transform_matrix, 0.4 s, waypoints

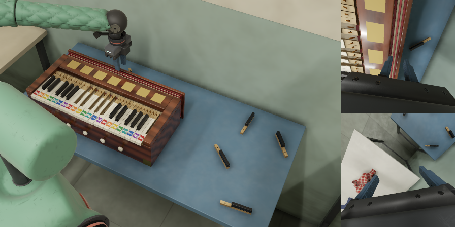R 810 -461 438, 0 0 -100, 35 94 0, 110. L 653 455 179, -1 0 -100, 97 24 -1, 30. Camera -18 -520 1243, 46 46 -76, 72 -69 1
right matrix: -0.937 0.348 -0.004 0.810 0.348 0.937 0.002 -0.461 0.004 0.001 -1.000 0.438; gripper: 0.110
left matrix: -0.245 0.970 -0.006 0.653 0.970 0.245 -0.002 0.455 0.000 -0.006 -1.000 0.179; gripper: 0.030

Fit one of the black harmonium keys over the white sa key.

right matrix: -0.937 0.349 -0.003 0.809 0.349 0.937 0.002 -0.462 0.004 0.001 -1.000 0.437
left matrix: 0.415 0.910 -0.001 0.723 0.910 -0.415 0.003 0.497 0.003 -0.002 -1.000 0.157
